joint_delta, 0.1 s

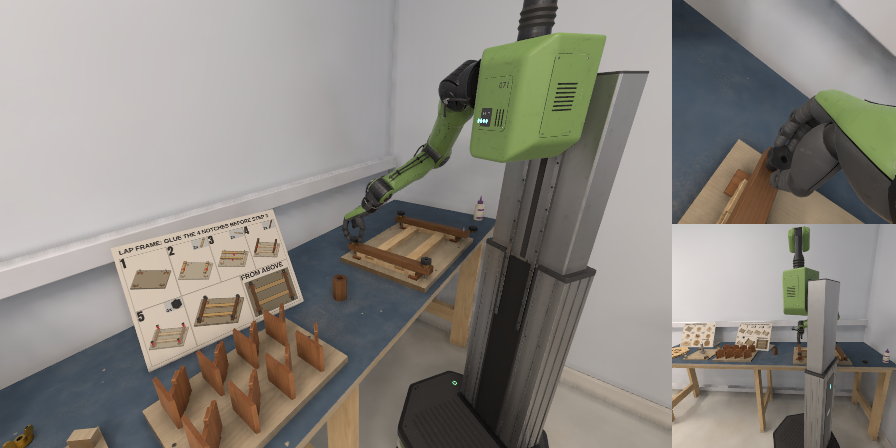R joints -34 44 115 -69 86, 289 -416 89, -1 2 -100, 55 -83 -2, 28, tips 12 26 124, 24 67 125, 6 70 125, -10 43 56. Torso joints 876. Base. Camera 693 553 567, -30 -88 -37, -94 33 -3

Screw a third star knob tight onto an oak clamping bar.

R524479499435543485t513541481i497481493m499480492r500500500 B500500500
